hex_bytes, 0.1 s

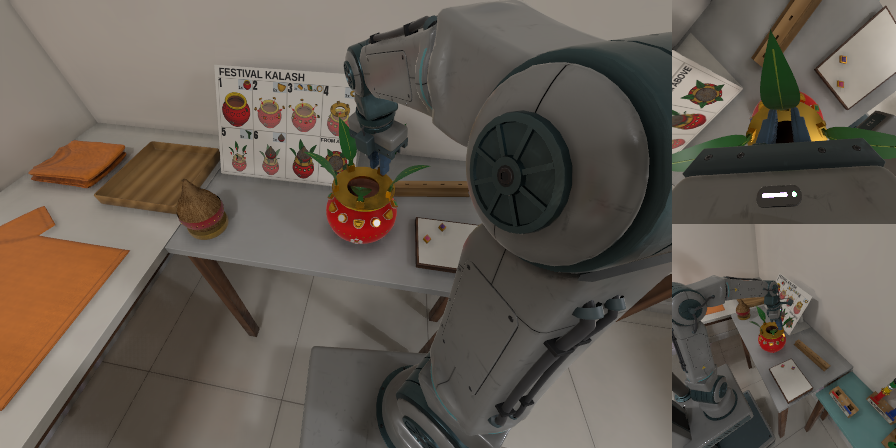R 97 377 483, 19 97 17, 69 0 -73, 19. Base. Camera 558, 0 77 64, 100 0 0

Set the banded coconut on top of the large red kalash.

7EF80276A800800800D3E800800800
